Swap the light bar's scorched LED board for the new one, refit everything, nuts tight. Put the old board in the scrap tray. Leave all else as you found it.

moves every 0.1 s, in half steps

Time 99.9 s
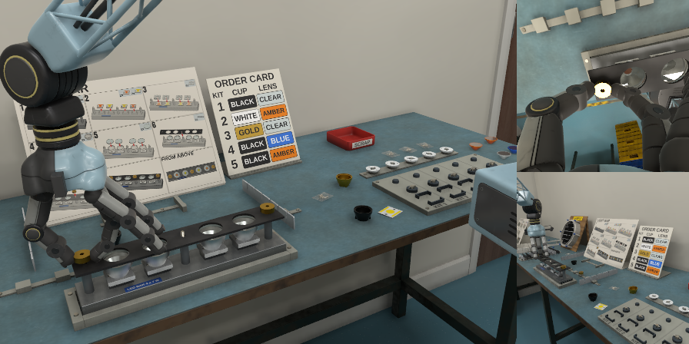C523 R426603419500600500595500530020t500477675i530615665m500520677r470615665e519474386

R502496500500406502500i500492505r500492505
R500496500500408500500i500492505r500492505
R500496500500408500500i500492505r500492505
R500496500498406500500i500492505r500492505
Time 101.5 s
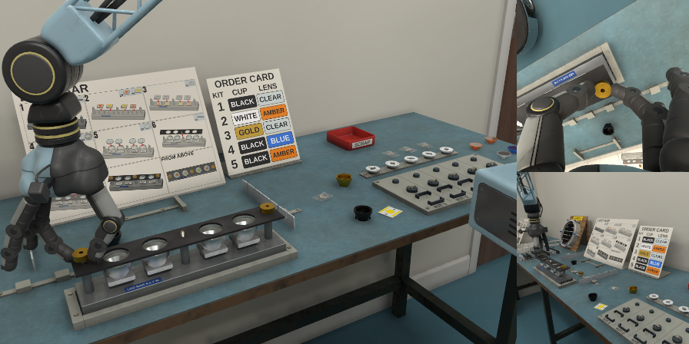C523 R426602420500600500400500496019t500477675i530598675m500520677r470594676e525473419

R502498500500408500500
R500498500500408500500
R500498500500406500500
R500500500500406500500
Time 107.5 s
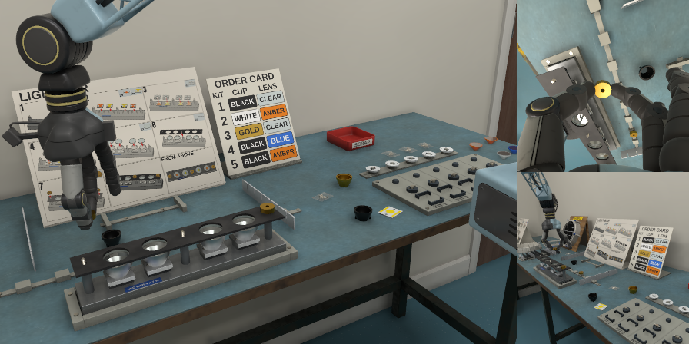C523 R423597442500600500499500600019t500477675i530598675m500520677r470594676e524476423

R497504516500594500500
R497504516500592500500
R500508514500586500500
R500510512500578500500
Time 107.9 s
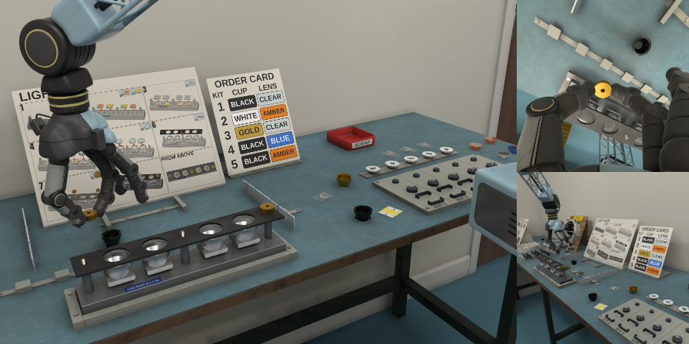C523 R422599445500600500561500579019t500477675i530598675m500520677r470594676e522477418

R498510510500568500500
R499512508500556500500
R499518508500542500500
R501532506500528500500
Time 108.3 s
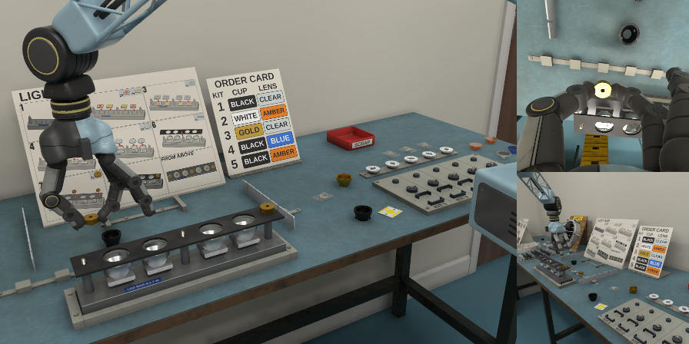C523 R422602447500600500586501550019t500477675i530598675m500520677r470594676e520479415

R502560502502514500500
R500580500
R500576498500500500500
R500558500
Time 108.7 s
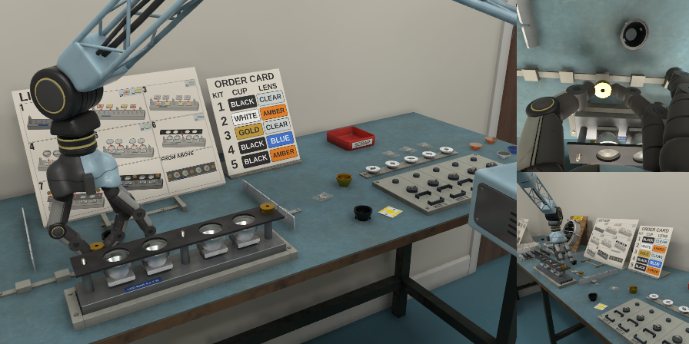C523 R422617447500600500588500547019t500477675i530598675m500520677r470594676e516487415

R502540500
R500524500
hold
R502502500
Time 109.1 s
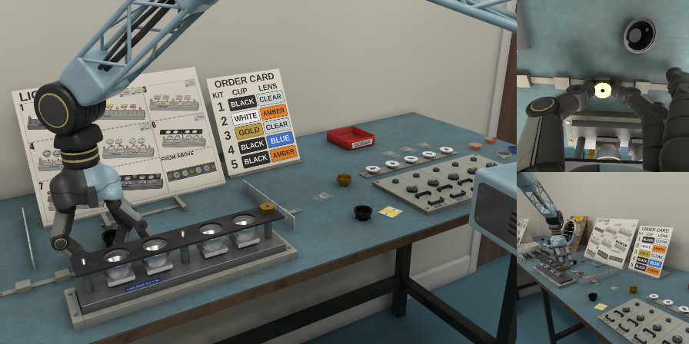C523 R422622447500600500588500547019t500477675i530598675m500520677r470594676e514491415

hold
hold
Rt500507498i500499500m500489497
Rt500501500i500499500m500498500
Rt500499500i500501500m500501500
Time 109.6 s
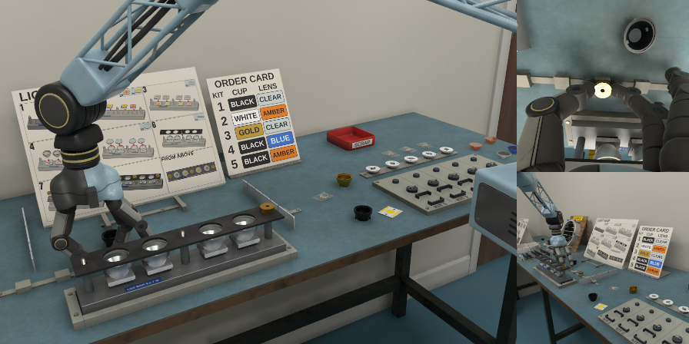C523 R422622447500600500588500547021t500476676i530597676m500521677r470594676e514491415

Ri500501500
Rt500499500m500501500
Rm500501500
Rt500496500i500503498m500504500r500504498
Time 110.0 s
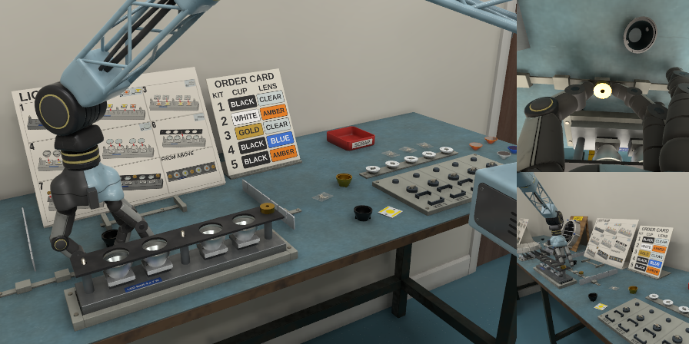C523 R422622447500600500588500547024t500475676i530598675m500522677r470594676e514491415

Rt500493500i500514492m500507500r500516492
Ri500516490m500506500r500519490
Rt500496500i500515490r500522487
R500486500i500510492r500516489e503494507
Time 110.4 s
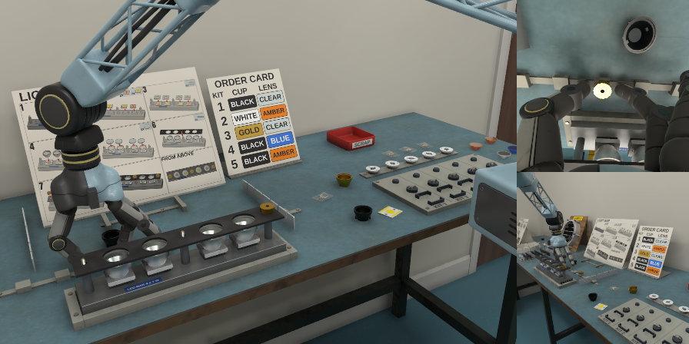C523 R422622447500600500588500547036t500469676i530614665m500529677r470617664e514491415

R500456500i500511491r500510492
R502424500500502500500r500505496
R504398501i500506495r500504496
R518394503500508500500
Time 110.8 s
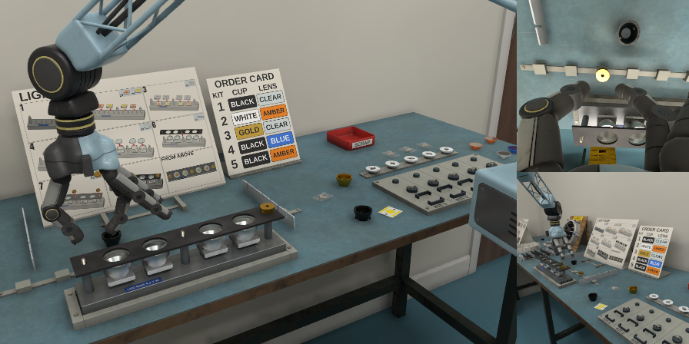C523 R422605447499600500589501546037t500469676i530624658m500529677r470621660e518482415

R556414507498522498500
R591444511498534498500r500505496
R611474514500542498500r500503497
R617492515500544498500r500503497
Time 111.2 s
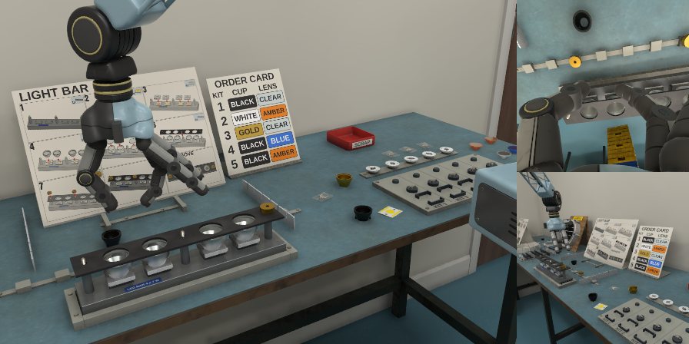C523 R442595449499600500598501521037t500469676i530624657m500529677r470624657e529464412

R621500516500546498500r500501499
R621500518500546498500
R621498518498546498500
R619500515498546498500e551450496
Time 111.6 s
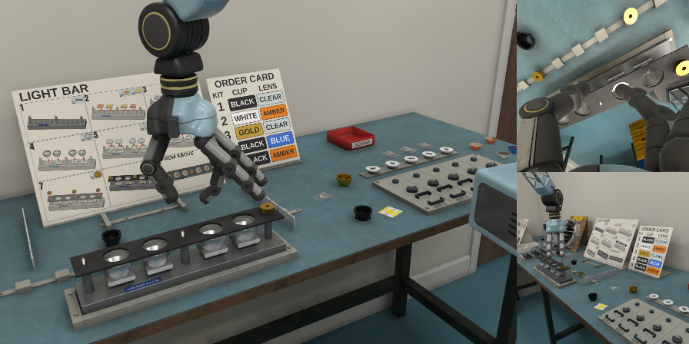C523 R468595452499600500599501486037t500469676i530624657m500529677r470625656e541450408

R619500515500546498500e544456481
R617500517500544498500e529466456
R607500514500542498500e521476449
R591508513501536496500e511488459
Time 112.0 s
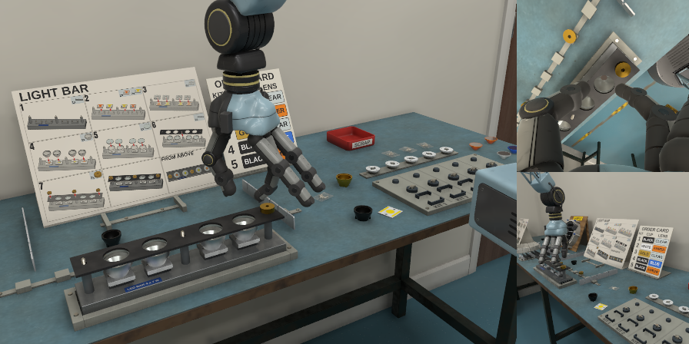C523 R492595455499600500589501455037t500469676i530624657m500529677r470625656e549442402

R563524508501524496500e495502483
R534536505500512498500e484512499
R513536504
R506524501500502498500
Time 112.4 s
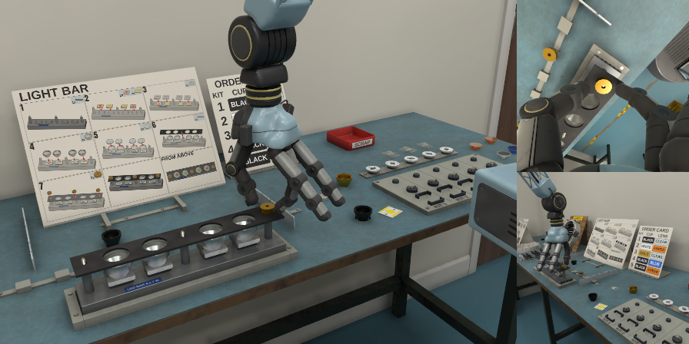C523 R499602456500600500585500448037t500469676i530624657m500529677r470625656e547443401

R502510500
hold
R500500500
hold
Rt500502500m500499500
R500502500t500506500m500495500
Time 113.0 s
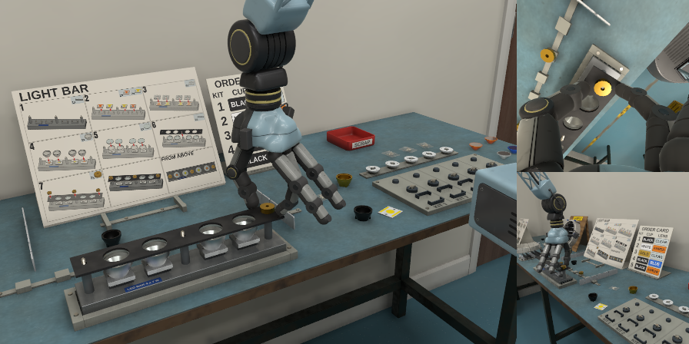C523 R499603456500600500585500447037t500469676i530624657m500529677r470625656e546444401

Rt500509500m500492500
R500502500t500501500m500499500
R500502498500498500500t500505499i500497502m500494499r500497503
Rt500510497i500493506m500486496r500493506
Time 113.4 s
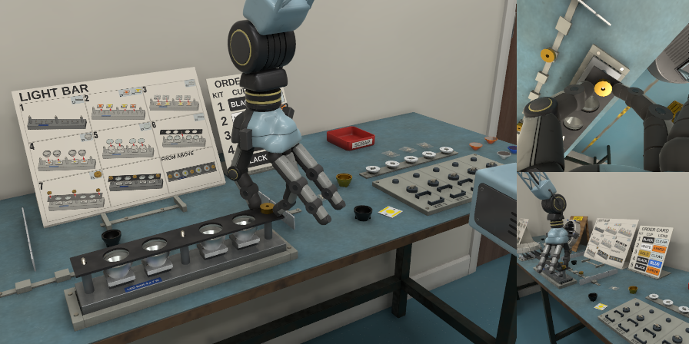C523 R498603456500600501585500448027t500474675i530624658m500524677r470625657e546444401

Rt500514496i500493506m500480493r500493506
R502502500498496500500i500492506r500493506
R502500500498478500500t500512496i500492506m500482493r500492506
R500500500500442500500i500492506r500492506
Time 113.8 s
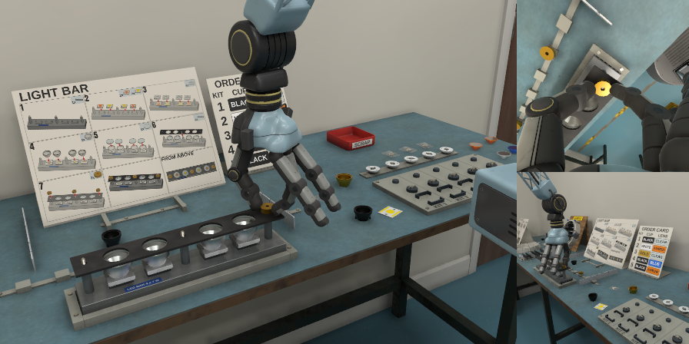C523 R499603456500600500589500454020t500477675i530614665m500520677r470616664e547444402

R500500500500410500500i500492505r500492506
R500500502500398500500i500492505r500492505
R500500502500396500500i500492505
R500500500500394500500i500492505r500497502
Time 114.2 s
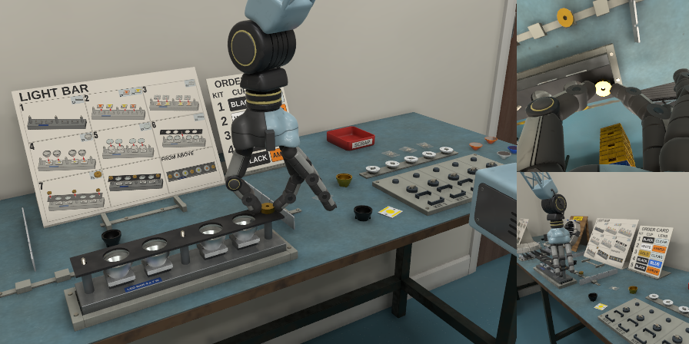C523 R499603456500600500597500523020t500478675i530605671m500520677r470606671e551442410

R500500502500392500500r500496502
R498500502500392500500
R498500500500392502500i500499500r500498501
R498500500500392502500r500497501
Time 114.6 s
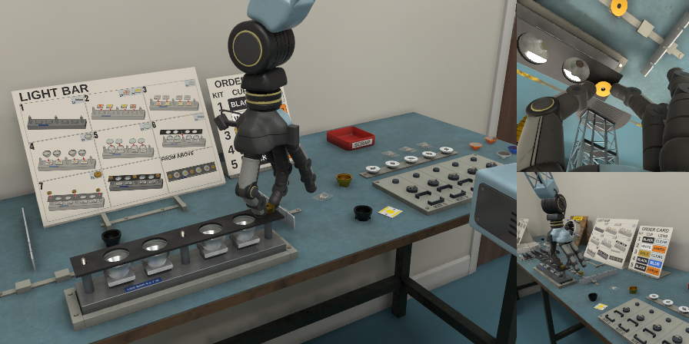C523 R499603456500600500550500587020t500478675i530599675m500521677r470602673e556441420

R498500500500392500500
R498500500500392500500i500497501r500496502
R496498499498392500500r500496502
R498498500498392500500e527506555
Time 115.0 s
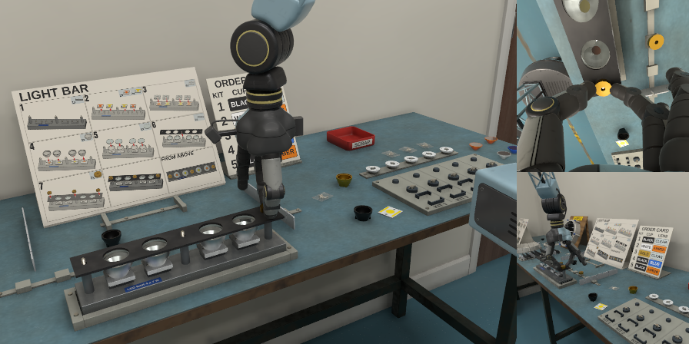C523 R499603456500600500471500596020t500478675i530597675m500521677r470599675e561441429

R496500499500392502500i500497501r500497501
R498500500500394502500
R498498498500396500500r500498501
R496498497500398500500
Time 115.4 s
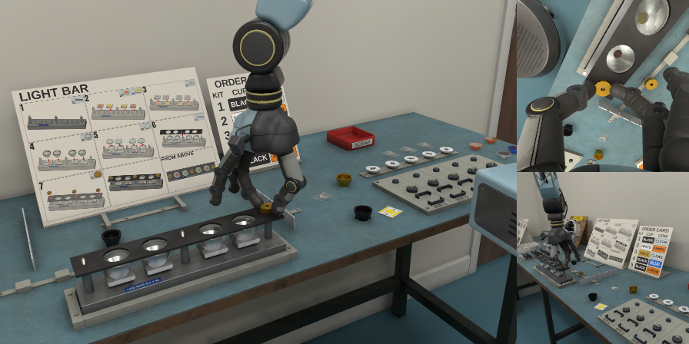C523 R499603456500600500411500546019t500478675i530594676m500520677r470596676e567442439

R498498498500398502500
R498500498500398502500
R498500498500398500500
R498498498500398500500
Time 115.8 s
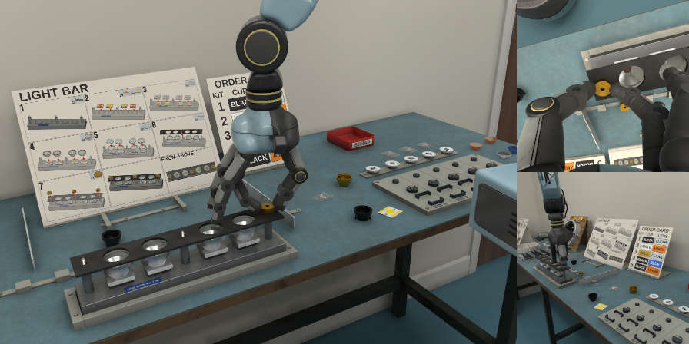C523 R499603456500600501404500472019t500477675i530594676m500520677r470595677e572445449

R500498498500396500500
R500498498500398500500
R500500498500400500500e527526555
R500498500500402500500
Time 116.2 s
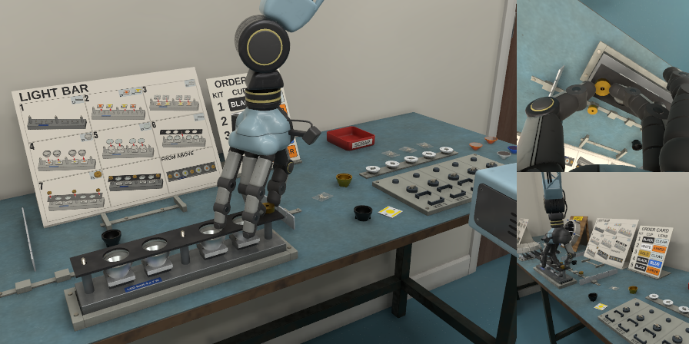C523 R499603456500600501451501413019t500477675i530594676m500520677r470595677e577449459

R500498500498402500500
R500498500500404500500
R502498500500404502500
R502498500500406502500
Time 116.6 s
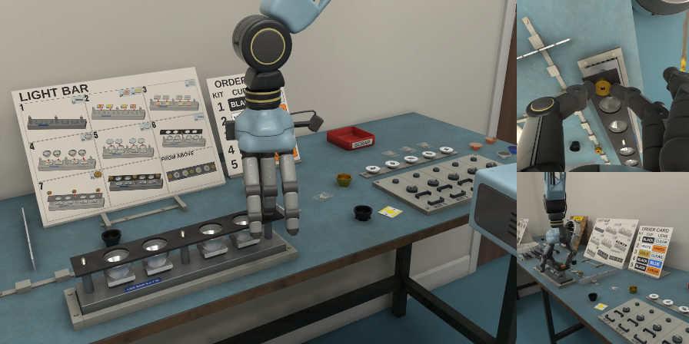C523 R499603456500600500521500402019t500477675i530594676m500520677r470595677e582455469

R500498502500406500500
R500498502500406500500
R500498502500408502500
R502498502500410502500
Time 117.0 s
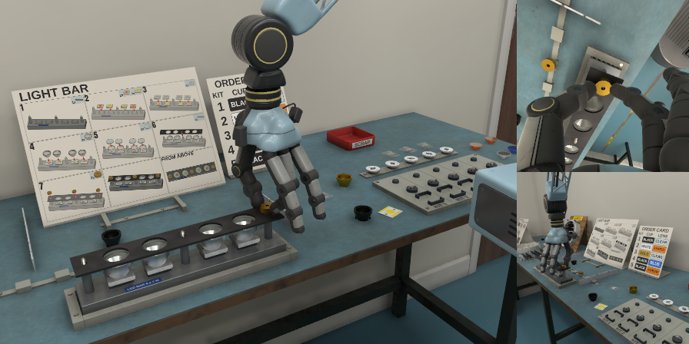C523 R499603456500600500579500439019t500478675i530594676m500521677r470595677e587463478

R500498502502410500500e518538539
R500500502502410500500
R500500502500414500500
R500500502500444500500
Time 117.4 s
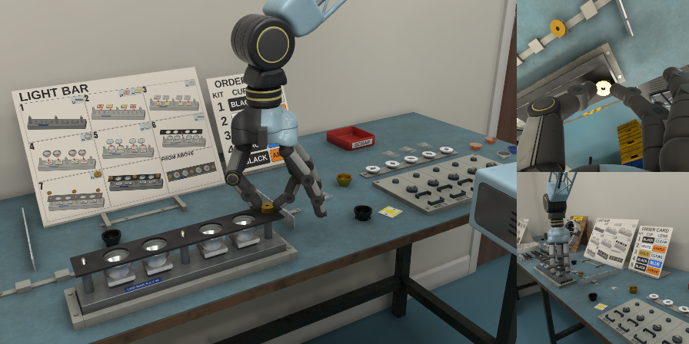C523 R499603456500600500600500502018t500479675i530594676m500520677r470595677e591470486

Rt500510497m500480493
R500502502500498500500t500506498i500502499m500486495r500501499
Rt500501500i500506498m500492498r500505497
Rt500500501i500511495m500495499r500510494
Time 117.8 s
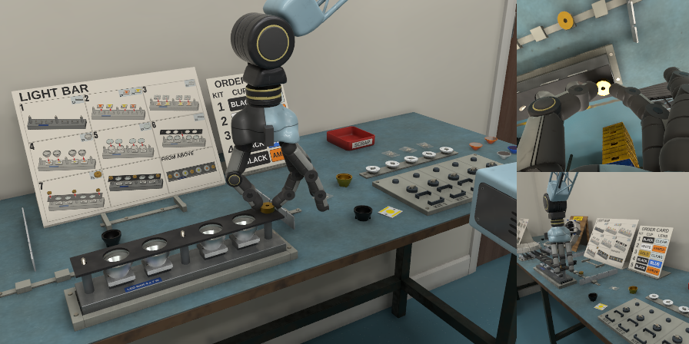C523 R499602456500600500599500511016t500481674i530596675m500519677r470596676e591471487

Rm500495499r500509495
R500504500t500501500i500499500m500498499r500500501
R502502500t500501499i500492503m500499499r500493504
Rt500500499m500500499
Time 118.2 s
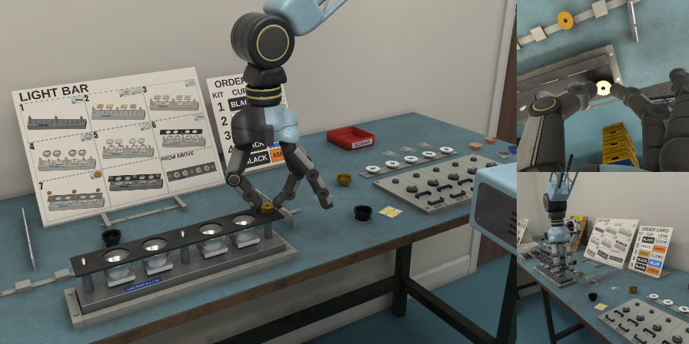C523 R499602456500600500599500511017t500480675i530600674m500521677r470601674e592471487

Rt500499500
R502502500500504500500t500499500m500501500
R502502500500510500500t500497500m500503500
R500502500500540500500t500492500i500508497m500507500r500508496
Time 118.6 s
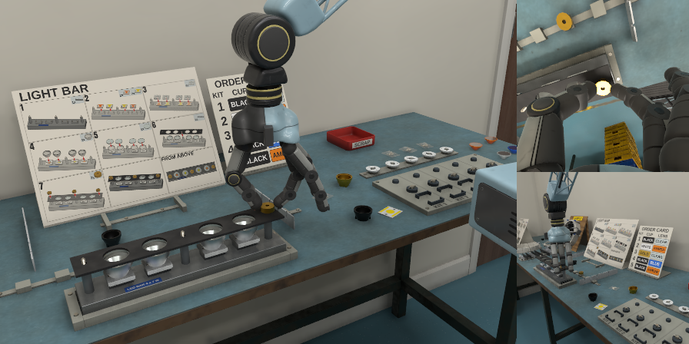C523 R499602456500600500600500508020t500478675i530596675m500522677r470596676e592471486

R500502498500572500500t500490501i500514492m500507501r500517491
R500498498500588500500t500490501i500520488r500517490e485466469
R500498498500590500500t500495501i500519488m500502501r500516489
R500500502498590500500t500499501i500515490r500512491
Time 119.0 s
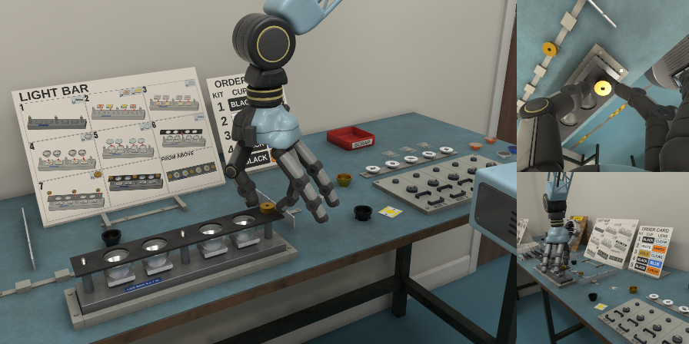C523 R499602456500600500587501450036t500469675i530615664m500528678r470613666e588464480

R500500498498592500500i500509493r500511491
R500498500500592498500
R500498500500592498500
R498500500498594500500i500503497
